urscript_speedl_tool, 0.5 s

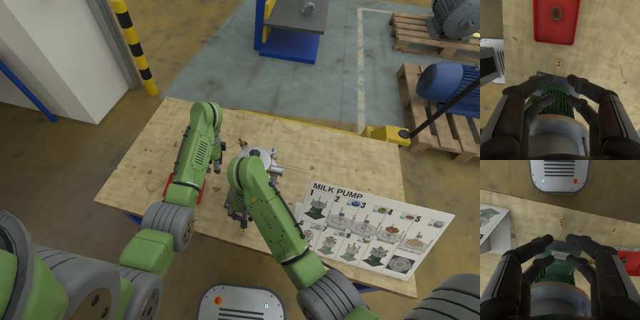R 18 710 270, 1 100 -1, -100 1 6, 18, tips 18 -17 147, 18 17 146, -18 17 146, -18 -17 146. L -96 710 455, 0 100 -1, 7 1 100, 18, tips 18 17 146, 18 -17 146, -18 -17 146, -18 17 146. Base. Head 6 56. Camera 1645, 0 83 56, 100 0 0

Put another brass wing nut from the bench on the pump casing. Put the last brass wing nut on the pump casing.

speedl(in_tool([0.013, 0.008, 0.221, 0.00, 0.00, -0.06]), a=5) # right
rq_move(219) # right
set_thumb([0.000, 0.000, 0.000]) # right
set_index([0.000, 0.000, 0.000]) # right
set_middle([0.000, 0.000, 0.000]) # right
set_ring([0.000, 0.000, 0.000]) # right
speedl(in_tool([0.014, -0.007, 0.219, 0.01, 0.01, -0.08]), a=5) # left
rq_move(219) # left
set_thumb([0.000, 0.000, 0.000]) # left
set_index([0.000, 0.000, 0.000]) # left
set_middle([0.000, 0.000, 0.000]) # left
set_ring([0.000, 0.000, 0.000]) # left
set_base([0.000, 0.000, 0.000])
set_head([0.00, 0.00])
